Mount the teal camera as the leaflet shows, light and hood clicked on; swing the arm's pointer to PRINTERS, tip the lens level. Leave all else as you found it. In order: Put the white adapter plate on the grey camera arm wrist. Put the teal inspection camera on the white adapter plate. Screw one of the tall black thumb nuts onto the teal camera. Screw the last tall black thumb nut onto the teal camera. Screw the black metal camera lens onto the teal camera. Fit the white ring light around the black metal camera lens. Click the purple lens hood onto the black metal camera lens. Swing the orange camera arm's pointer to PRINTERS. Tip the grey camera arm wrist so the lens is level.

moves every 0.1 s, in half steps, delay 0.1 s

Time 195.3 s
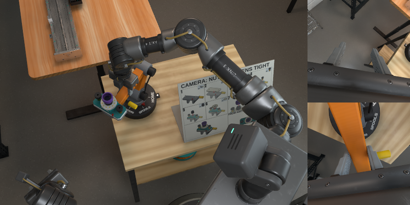C561 R469781421500600500580500440038e529694418 L412741316454577544569500572060e430672228

R476500524501562501500e480504480
R479498527501560501500
R480498531501564501500
R484500533500564500500
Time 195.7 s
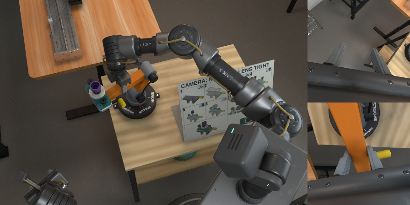C561 R465781426500600500549500413038e524696414 L412741316454577544569500572060e430672228

R489500534500562500500e479514479
R492500534500562500500e483514483
R496500535500560500500e484514484
R500500534500560500500e487510484
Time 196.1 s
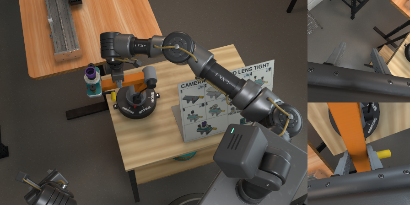C561 R463781432500600500508500400038e520700410 L412741316454577544569500572060e430672228

R503500528500550500500e492510492
R503500520501534501500
R503500511500518500500
R501500504500506500500
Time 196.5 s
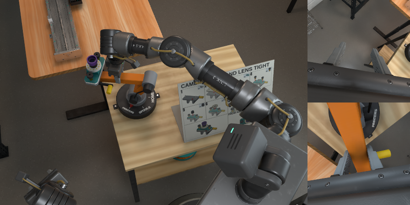C561 R463781437500600500478500402038e518702408 L412741316454577544569500572060e430672228

hold
R499500499500500500500
hold
hold
R500500500500500500520
